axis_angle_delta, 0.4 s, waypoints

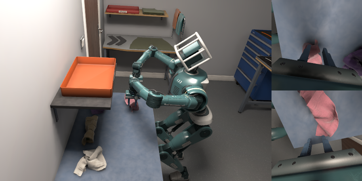R 418 -165 89, 1 9 -100, 100 -1 0, 34. L 446 46 85, 2 -8 -100, 100 1 2, 40. Base. Camera 494 1252 1028, -5 -83 -56, -100 2 6

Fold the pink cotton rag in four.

right position: 0.4 -0.1 -7.4; rotation: -0.53 -0.85 0.01 1.0
left position: -0.1 0.2 -7.0; rotation: 0.11 0.35 -0.93 0.5
base: 0.0 0.0 0.0
